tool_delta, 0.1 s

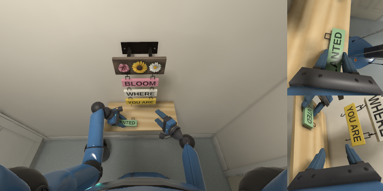R 87 685 361, -57 25 78, -2 -96 30, 64. L -139 794 370, 55 84 -1, -2 1 -100, 44. Base. Head 0 53. Camera 1679, 0 80 61, 100 0 0

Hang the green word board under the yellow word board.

R485497490509497506500 L508502480507500504490
